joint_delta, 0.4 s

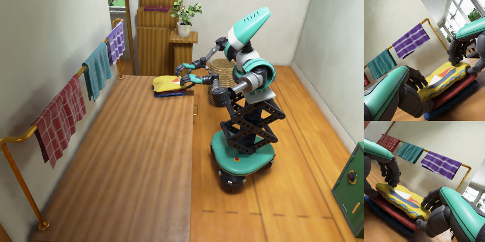R joints 23 80 -30 140 -21 -31 96, 515 -154 868, 63 34 -70, 67 22 71, 32, tips 16 24 123, 21 72 125, 4 72 125, -13 71 121, -27 73 109. L joints 95 32 -104 133 -11 -91 103, 500 -29 868, 68 -19 -71, -71 8 -70, 36, tips 15 -20 124, 21 -72 125, 4 -71 125, -13 -71 121, -28 -73 109. Torso joints 137. Base. Camera 732 1573 1737, -11 -80 -59, -99 12 2

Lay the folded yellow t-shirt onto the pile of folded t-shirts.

R510494496497514501485506t499494501i500500500m500500500r500500500l500500500 L503502505498505505498497t500498500i500501500m500500500r500500500l500500500 B500500500
